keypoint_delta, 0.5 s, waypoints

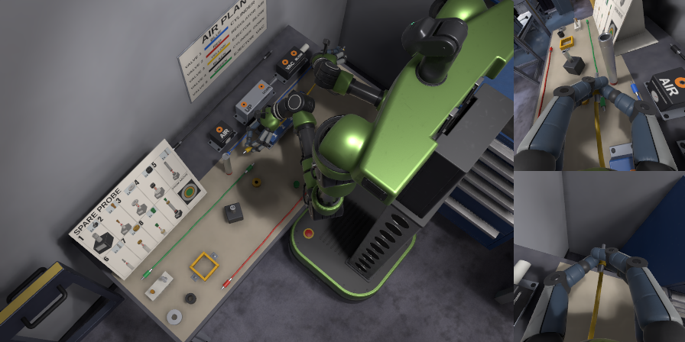R 261 1723 1119, 54 50 68, 84 -33 -43, 0, tips 0 -8 144, 12 -3 142, -12 14 147. L -63 1723 745, -59 50 -63, -55 32 77, 0, tips 0 8 143, 12 4 143, -12 -14 147. Base. Camera 1862, -2 94 35, 100 2 0

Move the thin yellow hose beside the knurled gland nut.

R581557430502499500502499500t500510497i500499500m500481491 L581558429501500499501499499t500481489i500510494m500522490 B500500500
